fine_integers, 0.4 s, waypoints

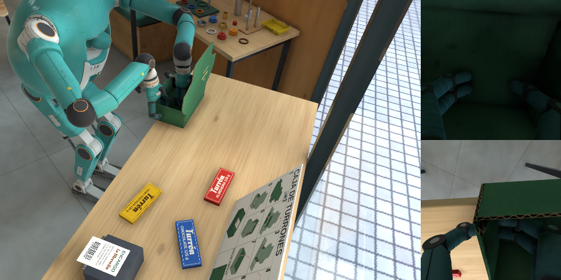R 484 -117 27, 28 0 -96, 1 100 0, 16, tips 0 -16 128, 12 18 128, -12 16 130. L 525 29 13, 10 -1 -99, -1 100 -1, 59, tips 0 38 137, 12 -38 139, -12 -38 139. Base. Camera 932 -1086 959, -17 69 -70, 94 33 10
48351,-11733,2711,98,28554,47,1551,0,-1578,12838,1152,1752,12813,-1152,1615,13048,52459,2850,1264,-87,30389,-114,5868,0,3800,13714,1152,-3762,13853,-1151,-3793,13881,0,0,0

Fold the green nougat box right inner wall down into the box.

48502,-12043,2694,60,28303,32,51,0,-324,12225,1151,802,12407,-1151,-33,12161,52383,2960,278,-122,30390,182,7202,0,3997,13712,1152,-6061,14154,-1151,-3784,13889,2,10,1
